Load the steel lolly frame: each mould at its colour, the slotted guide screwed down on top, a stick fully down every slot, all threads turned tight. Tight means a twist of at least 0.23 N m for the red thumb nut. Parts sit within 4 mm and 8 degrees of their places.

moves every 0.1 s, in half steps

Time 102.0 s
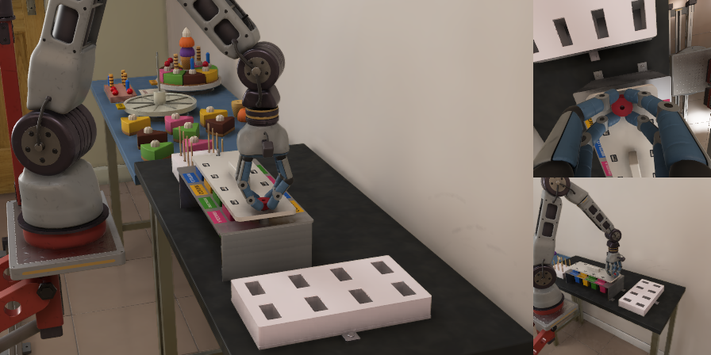C521 R497643596500600500400500491007t519488646i518511646m482512646r482489646e429515608

R502502500500518500500t500499500i500501500m500501500r500499500
Rt500499500i500501500m500501500r500499500
R500502500500496500500t500496500i500503500m500503500r500496500
Rt500493500i500508500m500507500r500491500
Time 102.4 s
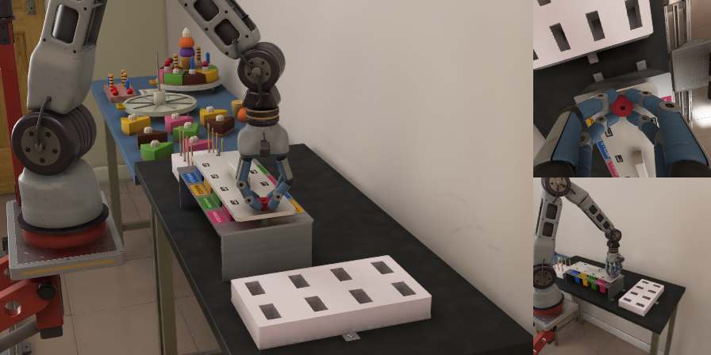C521 R497643596500600500400500493011t519486646i518513646m482514646r482487646e429515608

R500500500t500493500i500510500m500509500r500490500
R500500500500492500500i500507500m500506500r500494500
R500500500500456500500m500502500
R500500500500418500500t500499501i500500501
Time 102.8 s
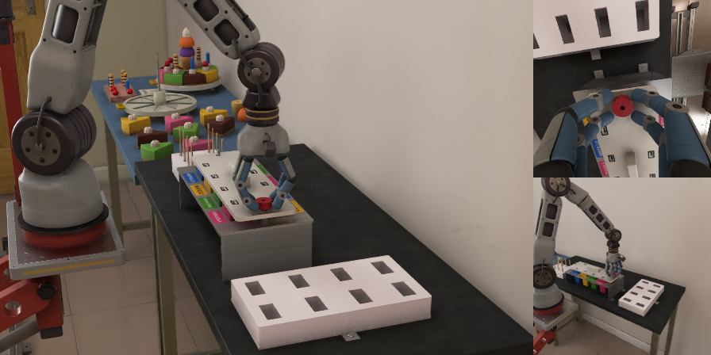C521 R497644596500600500404500473025t519480646i518521646m482521646r482479646e429515608

R500500500500394500500
R500500500500390500500
R500500500500390500500
R500500500500390500500
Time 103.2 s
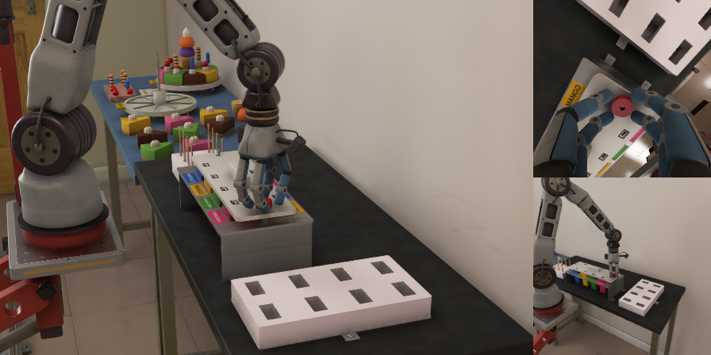C521 R497644596500600500449500414025t519480647i518520647m482520646r482479646e429515608

R500500500498388500500
R500500500498388500500
R500500500500390500500
R500500500500390502500
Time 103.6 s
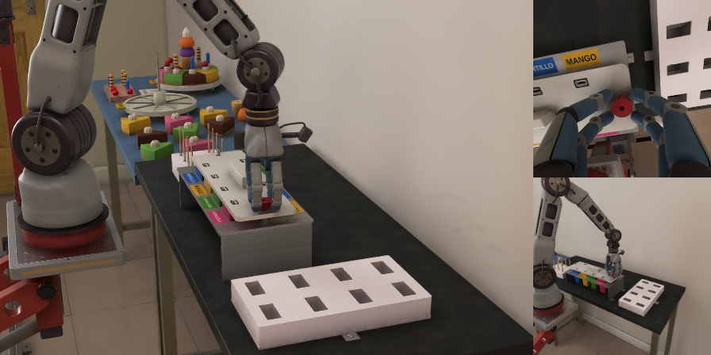C521 R497643596501600500525500403025t519480647i518520647m482520646r482479646e429515608

R500500500500390502500
R500500500500390500500
R500500500500390500500
R500500500500388500500
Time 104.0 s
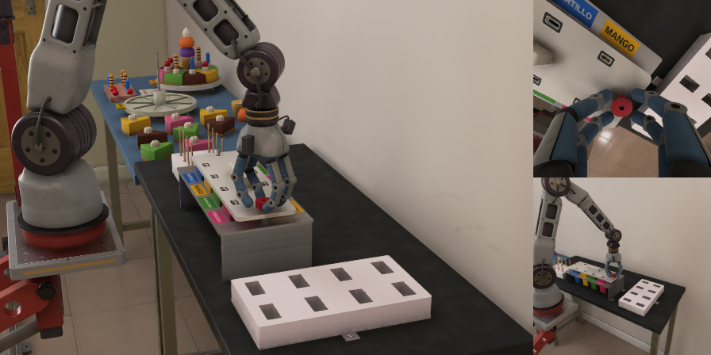C521 R497643596500600500586500448025t519480647i518520647m482520646r482479646e429515608

R500500500500388500500
R500500500500390500500
R500500500500390500500
R500500500500388502500
